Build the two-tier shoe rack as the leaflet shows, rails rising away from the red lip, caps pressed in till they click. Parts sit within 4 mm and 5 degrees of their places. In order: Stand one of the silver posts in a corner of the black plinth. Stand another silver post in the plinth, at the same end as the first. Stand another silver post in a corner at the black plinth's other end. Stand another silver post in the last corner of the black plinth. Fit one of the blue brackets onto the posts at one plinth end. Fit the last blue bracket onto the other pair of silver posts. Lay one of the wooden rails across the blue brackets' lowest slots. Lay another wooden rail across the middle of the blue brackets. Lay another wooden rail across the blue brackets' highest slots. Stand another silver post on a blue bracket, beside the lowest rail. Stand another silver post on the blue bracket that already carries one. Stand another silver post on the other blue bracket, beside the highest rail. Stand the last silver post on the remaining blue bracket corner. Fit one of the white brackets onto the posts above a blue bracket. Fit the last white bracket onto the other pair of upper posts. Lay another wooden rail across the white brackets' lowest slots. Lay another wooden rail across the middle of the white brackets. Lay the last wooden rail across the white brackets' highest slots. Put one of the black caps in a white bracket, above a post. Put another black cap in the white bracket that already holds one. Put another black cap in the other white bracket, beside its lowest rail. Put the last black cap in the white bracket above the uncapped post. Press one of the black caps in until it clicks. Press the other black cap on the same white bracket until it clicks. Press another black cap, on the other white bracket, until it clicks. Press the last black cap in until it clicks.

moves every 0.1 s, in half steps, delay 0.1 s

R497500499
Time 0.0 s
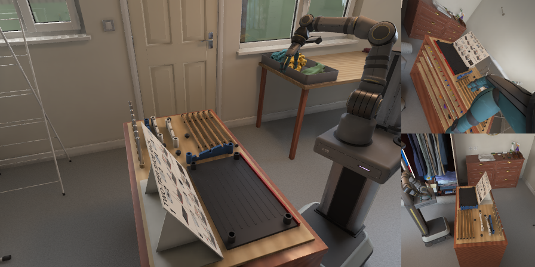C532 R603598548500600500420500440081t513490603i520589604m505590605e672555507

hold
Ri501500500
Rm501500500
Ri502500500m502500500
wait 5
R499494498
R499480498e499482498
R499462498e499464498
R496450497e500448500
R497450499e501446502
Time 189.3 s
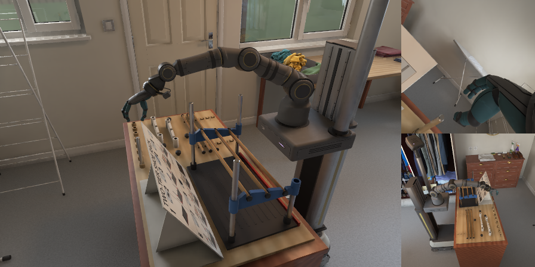C532 R433621469481598493407480469040t513513604i520566606m505566605e541573501

R501544502
R501524502
hold
hold
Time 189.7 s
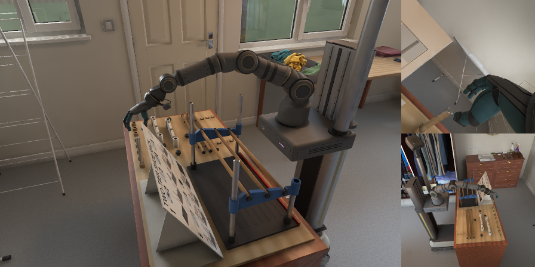C532 R432630469480598494407479471040t513513604i520566606m505566605e540575500

R500500500
hold
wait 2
R499532498t500502500i500498500m500497500
R498566496t500504500i499497500m500498500
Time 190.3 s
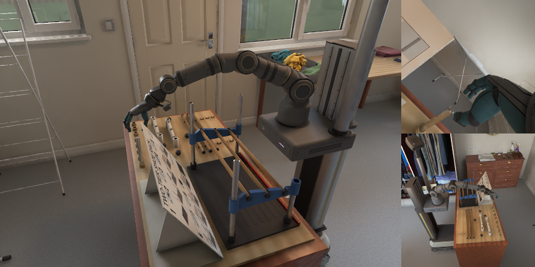C532 R432631469480598494407479471040t513513604i520566606m505566605e540575500

R498594496t500502500i500498500m500498500
R498600496t500503500i500497500m500498500
R499584498t500499500i500500499m500499500
R500562500t500499500
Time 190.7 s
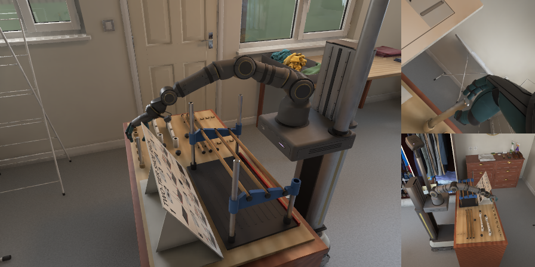C532 R432644469480598494406480471034t513516604i520562606m505563605e538580500

R500536500i500501500
hold
hold
hold
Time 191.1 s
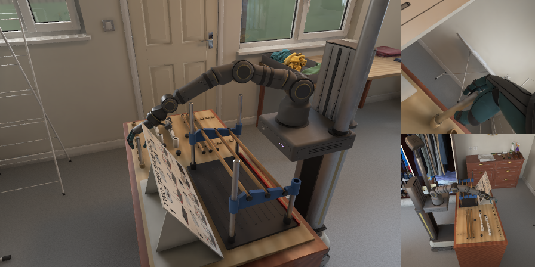C532 R432650469480598494407479471035t513515604i520563605m505563605e537584500

hold
Rt500505501i498498501m498497501
Rt500507500i499495499m499495499
Rt500509499i500495499m499495498
Rt501509499i500495499m500495498
Rt501509499i500495499m500495498
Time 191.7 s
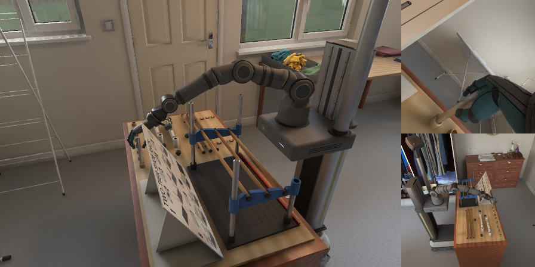C532 R432651469480598494407479471025t513521604i519559605m504558604e537584500

Rt501508498i500495499m500495498
Rt501509498i500495499m500495498
Rt501508498i499495499m500495498
Rt500508498m500495498
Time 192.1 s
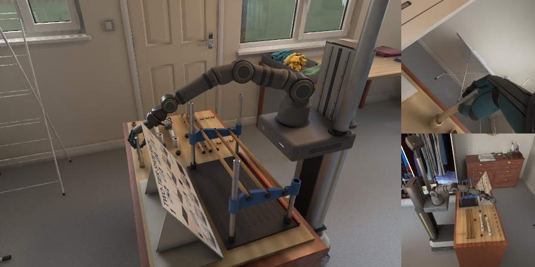C532 R432651469480598494407479471011t514530603i519554604m504553602e537584500

Rt500509497i499495498
Rt499509497m500495498
hold
hold
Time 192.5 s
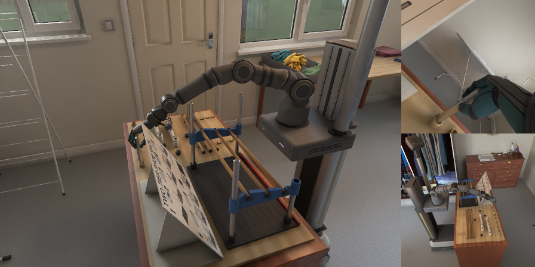C532 R432651469480598494407479471009t514531603i519554604m503552602e537584500

R501492502t500509497
R501482502
R501464502
R500444500
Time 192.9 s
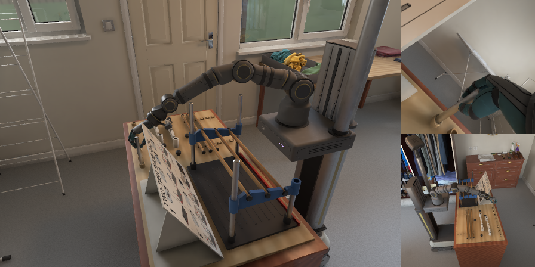C532 R432650469480598494407480471009t514531603i519553604m503552602e537584500

R500412500
R502384499500498500500e517456512
R514364497500496500500
R525364497500494500500
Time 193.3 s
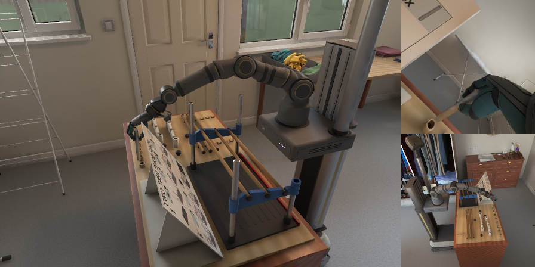C532 R432639469480598494407479471009t514530603i519553603m503551602e539579500

R525398497
hold
R506478499
hold
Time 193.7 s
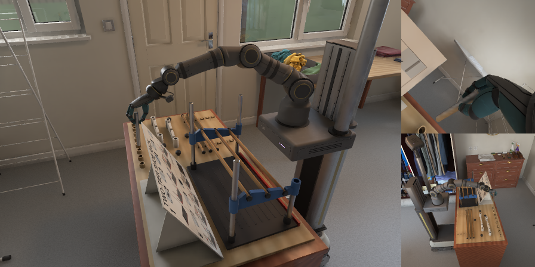C532 R436621468480598494407479468009t514530603i519553603m503551602e543570502

hold
hold
R534470492500498500500
R569442482500496500500
R605420468
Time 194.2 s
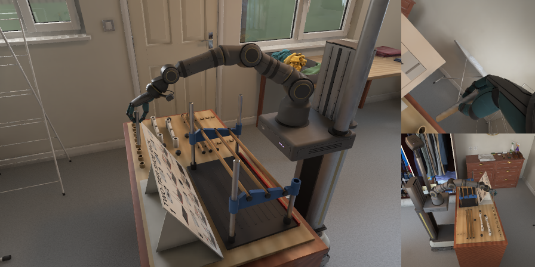C532 R436620468481598493407480468009t514530603i519553603m503551602e544569502

R622420462500494500500
R628428457500494500500
R629436454500494500500
R631442449499494498500
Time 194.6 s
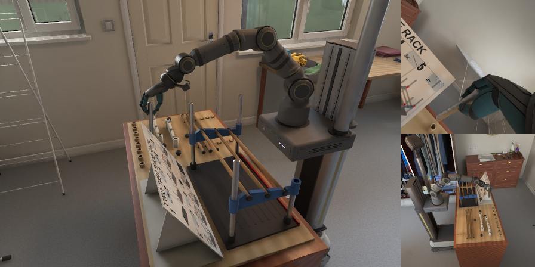C532 R453608462480598493409479466009t514530603i519553603m503551602e558553503

R631446444499494498500
R632450442499494498500
R633452439499494498500
R632456437502492499500
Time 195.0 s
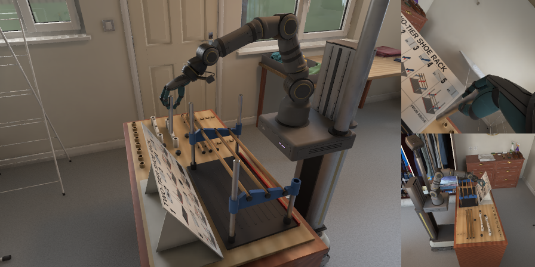C532 R474599454480598492410478463009t514530603i519553603m503551602e576543501

R630458434
R629462432502494499500
R629464427499494498500
R626466426499494498500
